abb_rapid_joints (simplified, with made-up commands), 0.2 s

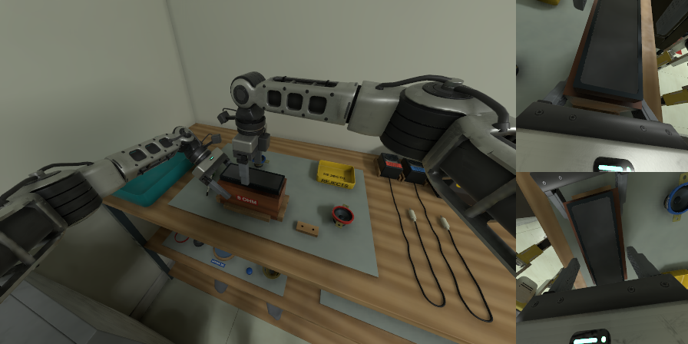R joints 97 4 -94 66 97 -89 -8, 501 21 987, 0 0 -100, 94 -34 0, 86. L joints 70 25 -74 51 -58 83 -92, 525 82 904, -26 -72 -64, -94 34 0, 90. Torso joints 412. Base. Head 0 40. Camera 125 1 1295, 77 1 -64, 1 -100 0
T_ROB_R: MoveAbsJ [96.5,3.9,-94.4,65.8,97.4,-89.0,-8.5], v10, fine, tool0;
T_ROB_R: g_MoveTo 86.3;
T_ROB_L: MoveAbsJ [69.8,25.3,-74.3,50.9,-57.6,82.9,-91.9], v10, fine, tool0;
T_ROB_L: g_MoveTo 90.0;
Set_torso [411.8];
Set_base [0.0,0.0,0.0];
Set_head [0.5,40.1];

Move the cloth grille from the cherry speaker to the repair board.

T_ROB_R: MoveAbsJ [95.2,4.1,-94.9,65.9,96.4,-87.9,-8.6], v80, fine, tool0;
T_ROB_L: MoveAbsJ [69.9,25.1,-74.3,50.4,-57.6,83.0,-92.1], v10, fine, tool0;
T_ROB_L: g_MoveTo 80.0;
